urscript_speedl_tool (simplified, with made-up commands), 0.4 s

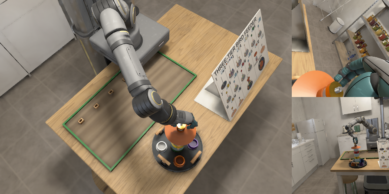R 73 733 279, 0 100 0, 100 0 -3, 33, tips 13 17 104, 20 62 105, 5 62 105. Base. Camera 1001, -6 88 47, 100 7 0

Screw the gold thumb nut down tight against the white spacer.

speedl(in_tool([0.001, -0.002, 0.000, 0.01, 0.00, -0.36]), a=5)
rq_move(150)
set_thumb([0.000, 0.000, 0.000])
set_index([0.000, 0.000, 0.000])
set_middle([0.000, 0.000, 0.000])
set_base([0.000, 0.000, 0.000])
